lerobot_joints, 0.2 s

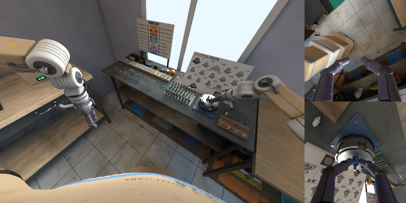R joints 65 31 -55 45 -58 -21 -24, 606 -345 906, 45 14 -88, -29 96 0, 12, tips 0 -14 146, 0 15 147. L joints 116 48 -121 124 -74 14 12, 299 321 1002, -11 0 -99, 86 51 -10, 27, tips 0 22 146, 0 -22 147. Torso joints 571. Base. Head 8 49. Camera 95 11 1437, 64 9 -76, 14 -99 0
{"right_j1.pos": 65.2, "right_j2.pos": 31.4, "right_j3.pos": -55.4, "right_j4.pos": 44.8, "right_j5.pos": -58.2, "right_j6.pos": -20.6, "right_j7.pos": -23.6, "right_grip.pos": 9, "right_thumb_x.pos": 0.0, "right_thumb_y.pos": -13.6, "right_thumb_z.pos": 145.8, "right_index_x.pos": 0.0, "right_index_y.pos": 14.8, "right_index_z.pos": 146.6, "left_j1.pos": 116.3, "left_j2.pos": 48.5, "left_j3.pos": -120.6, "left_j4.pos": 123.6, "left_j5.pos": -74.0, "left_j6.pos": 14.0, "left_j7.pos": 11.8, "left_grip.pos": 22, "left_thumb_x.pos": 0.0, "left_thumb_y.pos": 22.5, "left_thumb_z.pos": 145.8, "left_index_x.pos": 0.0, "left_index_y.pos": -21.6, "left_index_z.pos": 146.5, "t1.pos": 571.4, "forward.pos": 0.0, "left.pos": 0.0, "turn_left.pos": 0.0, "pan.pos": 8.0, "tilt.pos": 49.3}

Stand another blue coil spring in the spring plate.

{"right_j1.pos": 65.1, "right_j2.pos": 31.4, "right_j3.pos": -55.4, "right_j4.pos": 44.8, "right_j5.pos": -58.2, "right_j6.pos": -20.6, "right_j7.pos": -23.6, "right_grip.pos": 11, "right_thumb_x.pos": 0.0, "right_thumb_y.pos": -15.8, "right_thumb_z.pos": 145.9, "right_index_x.pos": 0.0, "right_index_y.pos": 16.8, "right_index_z.pos": 146.6, "left_j1.pos": 116.3, "left_j2.pos": 48.5, "left_j3.pos": -120.6, "left_j4.pos": 123.5, "left_j5.pos": -74.0, "left_j6.pos": 14.0, "left_j7.pos": 11.8, "left_grip.pos": 22, "left_thumb_x.pos": 0.0, "left_thumb_y.pos": 22.7, "left_thumb_z.pos": 145.8, "left_index_x.pos": 0.0, "left_index_y.pos": -22.1, "left_index_z.pos": 146.4, "t1.pos": 571.4, "forward.pos": 0.0, "left.pos": 0.0, "turn_left.pos": 0.0, "pan.pos": 8.0, "tilt.pos": 49.3}
